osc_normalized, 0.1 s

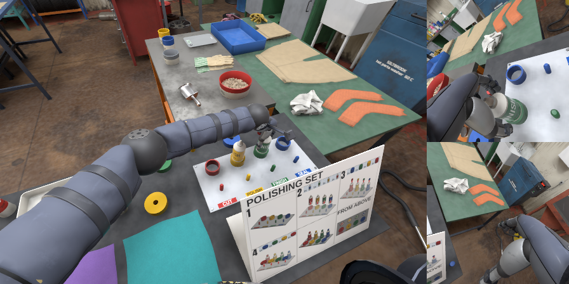R 290 -560 1262, 0 0 -100, 79 -61 0, 96, tips 15 -12 123, 21 106 124, 4 106 125, -13 107 122, -28 104 102. L 559 -250 946, 1 0 -100, -71 70 -1, 68, tips 15 -5 124, 24 -88 125, 7 -89 126, -10 -40 66, -22 -39 59. Base. Head -6 51. Camera 125 -8 1503, 62 -6 -78, -10 -99 0

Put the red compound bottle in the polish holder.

[0.000, 0.000, 0.000, 0.000, 0.000, 0.000, -1.00, 0.000, 0.000, 0.000, 0.000, 0.000, 0.000, 0.000, 0.000, 0.000, 0.000, 0.000, 0.000, 0.000, 0.000, 0.000, 0.000, 0.000, 0.000, 0.000, 0.000, 0.000, -0.43, 0.000, 0.000, 0.000, 0.000, 0.000, 0.000, 0.000, 0.000, 0.000, 0.000, 0.000, 0.000, 0.000, 0.000, 0.000, 0.000, 0.000, 0.000, 0.000, 0.000]
